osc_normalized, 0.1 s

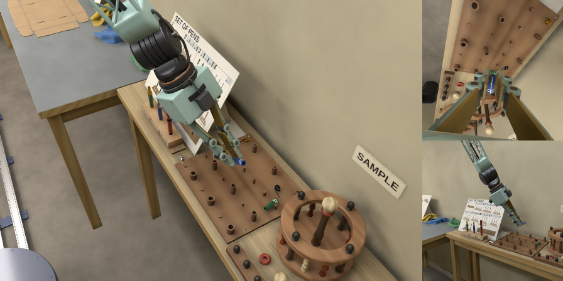R 819 -345 154, 35 -38 -86, 92 30 24, 14. Camera 453 -895 869, 35 61 -71, 87 -49 0

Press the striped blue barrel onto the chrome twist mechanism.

[-0.019, 0.054, 0.020, -0.071, 0.024, 0.110, 1.00]
